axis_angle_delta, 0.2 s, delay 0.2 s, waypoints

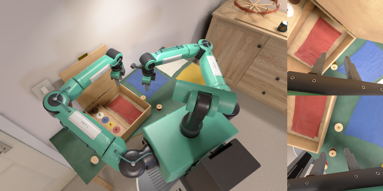R 464 -48 205, -1 1 -100, 75 -66 -1, 45. L 586 92 210, 1 0 -100, 75 -66 0, 45. Base. Camera -95 275 1019, 51 -27 -82, -49 -87 -2

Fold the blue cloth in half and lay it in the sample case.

right position: 3.6 -6.3 -0.9; rotation: -0.01 0.00 1.00 14.5
left position: -0.1 -3.6 -0.8; rotation: -0.01 0.01 1.00 14.8
base: 0.0 -0.1 0.0
